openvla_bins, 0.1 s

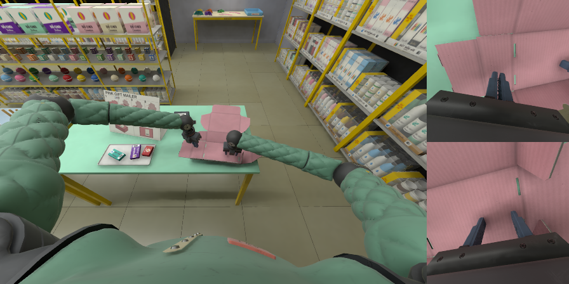R 118 77 944, 3 46 89, 99 10 -8, 56. L -115 22 945, 19 62 76, 88 23 -41, 4. Base. Head 6 50. Camera 793, 0 -64 -77

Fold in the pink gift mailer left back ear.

128 128 128 128 128 128 130 119 123 132 132 149 140 9 128 128 128 128 128
